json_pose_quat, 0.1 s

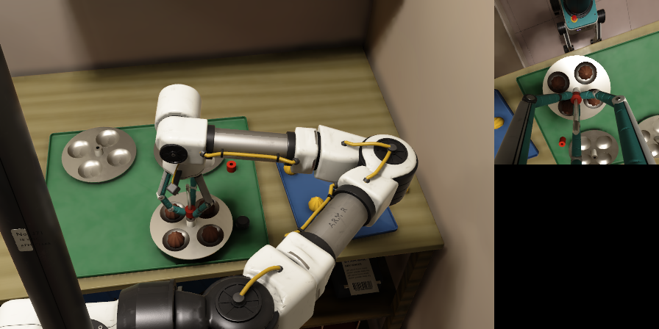R 459 -129 96, 0 0 -100, 70 71 0, 17, tips 0 -16 199, 12 7 199, -13 7 199. Base. Camera -328 -182 1164, 64 -6 -76, -8 -100 1
{"arm": {"position": [0.459, -0.129, 0.096], "rotation": [0.000, -0.380, -0.925, 0.002], "gripper": 0.017, "thumb": [0.000, -0.016, 0.199], "index": [0.012, 0.007, 0.199], "middle": [-0.013, 0.007, 0.199]}, "base": [0.000, 0.000, 0.000]}

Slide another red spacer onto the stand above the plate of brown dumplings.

{"arm": {"position": [0.459, -0.130, 0.083], "rotation": [-0.001, -0.380, -0.925, 0.001], "gripper": 0.002, "thumb": [0.000, -0.004, 0.195], "index": [-0.005, -0.002, 0.192], "middle": [0.004, -0.003, 0.192]}}
